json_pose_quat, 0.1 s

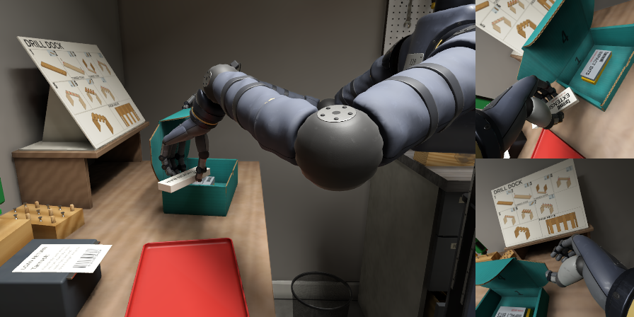R 688 -211 176, 21 80 -56, 98 -16 13, 31, tips 15 24 124, 21 70 125, 4 70 125, -12 70 122, -28 72 109. L 577 149 104, 0 0 -100, -92 39 0, 31, tips 15 -25 124, 21 -71 125, 4 -71 125, -12 -71 122, -27 -68 109. Base. Camera 333 835 339, 19 -94 -27, -98 -20 0
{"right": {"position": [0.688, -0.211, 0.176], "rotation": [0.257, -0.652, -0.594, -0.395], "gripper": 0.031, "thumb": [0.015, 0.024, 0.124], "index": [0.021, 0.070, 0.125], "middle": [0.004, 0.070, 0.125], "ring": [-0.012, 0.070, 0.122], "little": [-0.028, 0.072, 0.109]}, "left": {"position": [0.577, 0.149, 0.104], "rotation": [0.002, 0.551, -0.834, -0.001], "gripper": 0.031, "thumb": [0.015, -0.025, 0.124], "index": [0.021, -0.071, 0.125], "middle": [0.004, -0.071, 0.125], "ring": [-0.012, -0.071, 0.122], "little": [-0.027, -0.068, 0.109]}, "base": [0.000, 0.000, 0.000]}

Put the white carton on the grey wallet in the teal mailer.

{"right": {"position": [0.688, -0.212, 0.176], "thumb": [0.015, 0.024, 0.125], "ring": [-0.012, 0.070, 0.121]}, "left": {"position": [0.585, 0.096, 0.101], "rotation": [0.002, 0.606, -0.795, -0.001], "gripper": 0.017, "thumb": [0.015, -0.038, 0.121], "index": [0.021, -0.063, 0.124], "middle": [0.004, -0.068, 0.124], "ring": [-0.012, -0.069, 0.121], "little": [-0.027, -0.069, 0.109]}}
